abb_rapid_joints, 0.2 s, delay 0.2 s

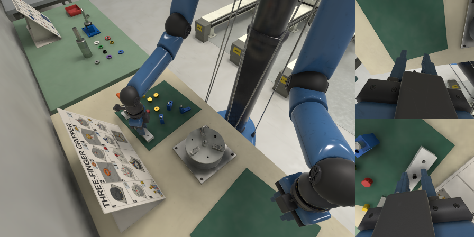R joints -9 25 49 0 -74 -122, 557 -142 38, 0 1 -100, 77 64 1, 28. L joints 27 19 93 0 -111 -56, 489 426 223, 0 0 -100, -48 -88 0, 35. Torso joints 834. Base. Camera 730 321 763, -37 -44 -82, -72 69 -5
T_ROB_R: MoveAbsJ [-8.6,25.0,49.0,0.4,-73.9,-121.5], vmax, fine, tool0;
T_ROB_R: g_MoveTo 27.6;
T_ROB_L: MoveAbsJ [27.3,18.6,92.6,0.1,-111.2,-56.1], vmax, fine, tool0;
T_ROB_L: g_MoveTo 34.5;
Set_torso [834.0];
Set_base [0.0,0.0,0.0];

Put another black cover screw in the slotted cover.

T_ROB_R: MoveAbsJ [-8.8,25.3,48.5,0.0,-73.9,-121.2], vmax, fine, tool0;
T_ROB_R: g_MoveTo 7.6;
Set_base [0.0,-0.1,0.0];
